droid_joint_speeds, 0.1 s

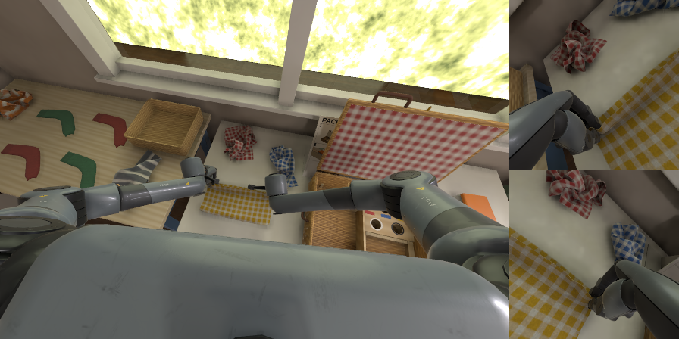R joints 44 28 -104 85 24 -58 107, 399 -40 791, -34 -1 -94, 93 -13 -33, 0, tips 16 47 122, 24 53 126, 6 47 123, -14 43 56. L joints 20 50 -72 88 23 -43 58, 427 244 791, -34 9 -94, -93 12 35, 0, tips 14 -43 122, 24 -54 124, 6 -52 123, -14 -43 57. Torso joints 868. Base. Head 6 63. Camera 113 6 1602, 45 5 -89, 10 -99 0

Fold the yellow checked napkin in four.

[0.06, 0.00, 0.11, -0.10, 0.56, 0.21, -0.42, 1.00, 0.000, 0.000, 0.000, 0.000, 0.000, 0.000, 0.000, 0.013, -0.001, 0.000, 0.000, 0.000, 0.25, -0.12, -0.09, -0.16, 0.60, -0.25, -0.35, 1.00, 0.000, 0.000, 0.000, 0.000, 0.000, 0.000, 0.000, 0.000, 0.000, 0.000, 0.000, 0.000, 0.000, 0.000, 0.000, 0.00, 0.00, 0.00]
